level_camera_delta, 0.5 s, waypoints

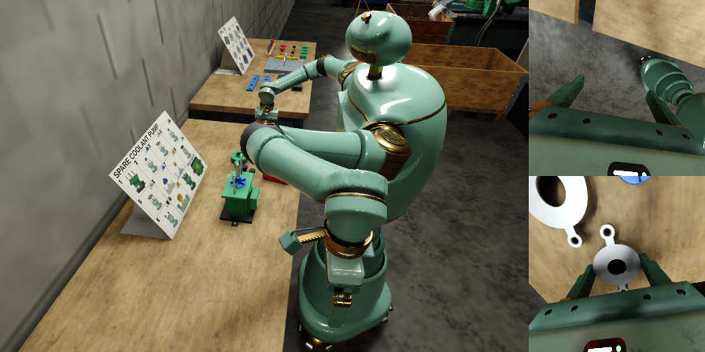R 22 824 1400, 0 100 0, -99 0 16, 78. L 126 493 308, 0 100 0, 10 0 99, 110. Base. Camera 853, 1 63 78, 100 -2 0

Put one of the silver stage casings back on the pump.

R499451492500500500490 L500500500 B500500500
